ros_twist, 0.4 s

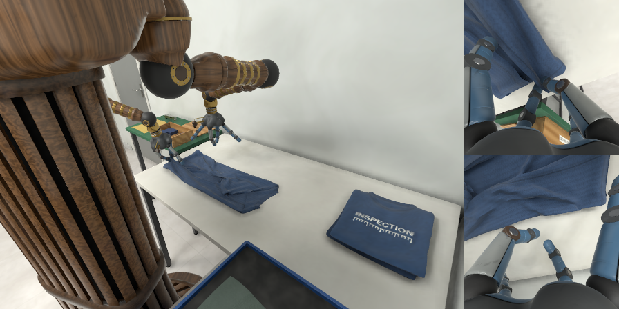R 703 -60 137, 0 0 -100, 100 6 0, 18, tips 0 -19 179, 146 0 158, 0 19 179, -145 0 159. L 613 214 52, 24 -9 -97, -90 34 -26, 0, tips 0 10 182, 116 0 177, 0 -8 183, -115 0 177. Base. Camera -422 -579 694, 83 31 -47, 31 -95 -8

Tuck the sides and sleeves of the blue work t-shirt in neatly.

right_twist: {linear: {x: 0.000, y: 0.000, z: 0.000}, angular: {x: 0.00, y: 0.00, z: 0.00}}
right_gripper: {position: 0.019}
right_thumb: {thumb_x: 0.000, thumb_y: 0.000, thumb_z: 0.000}
right_index: {index_x: 0.000, index_y: 0.000, index_z: 0.000}
right_middle: {middle_x: 0.000, middle_y: 0.000, middle_z: 0.000}
right_ring: {ring_x: 0.000, ring_y: 0.000, ring_z: 0.000}
left_twist: {linear: {x: 0.005, y: -0.003, z: -0.008}, angular: {x: -0.02, y: -0.03, z: 0.00}}
left_gripper: {position: 0.000}
left_thumb: {thumb_x: 0.000, thumb_y: 0.000, thumb_z: 0.000}
left_index: {index_x: 0.000, index_y: 0.000, index_z: 0.000}
left_middle: {middle_x: 0.000, middle_y: 0.000, middle_z: 0.000}
left_ring: {ring_x: 0.000, ring_y: 0.000, ring_z: 0.000}
cmd_vel: {linear: {x: 0.000, y: 0.000}, angular: {z: 0.000}}
